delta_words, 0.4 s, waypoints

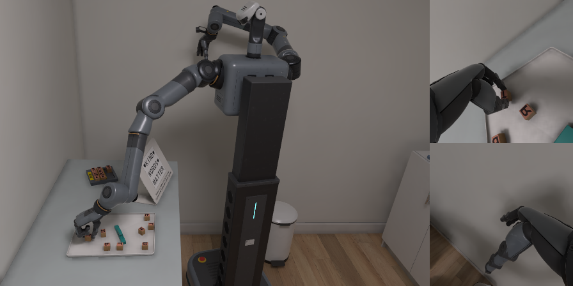R -30 408 1979, 0 100 0, -32 0 95, 96, tips 17 -13 122, 29 106 123, 6 107 125, -18 107 121. L -400 923 1077, 0 100 0, 98 0 19, 7, tips 16 -29 123, 25 -61 124, 6 -44 71, -13 -40 63. Base. Camera 959, 4 42 91, 100 -8 0

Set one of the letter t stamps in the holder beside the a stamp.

R right 0 L left 3 up 45 away 27 cw 8 close 7t502490498i499509497m500500496r500499496 B500500500
